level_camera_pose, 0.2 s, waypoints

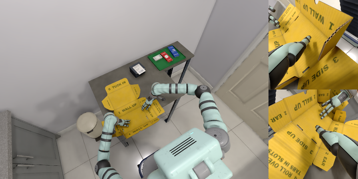R 66 993 464, 20 97 9, -89 22 -40, 19, tips 47 87 62, 23 121 82, 8 117 96. L -188 1031 297, -29 94 -16, -82 -33 -47, 24, tips 47 -87 62, 22 -119 84, 5 -130 84. Base. Camera 1852, -6 85 53, 100 7 0
R517748366520597509411522460019t500500500i500500500m500500500 L453758324471594484418467453024t500500500i500500500m500500500 B500500500

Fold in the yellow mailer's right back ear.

R529748374516598507410518460024t501500500i499501499m496510490 L453760324468593482419464454023i500499497m498501500 B500501500
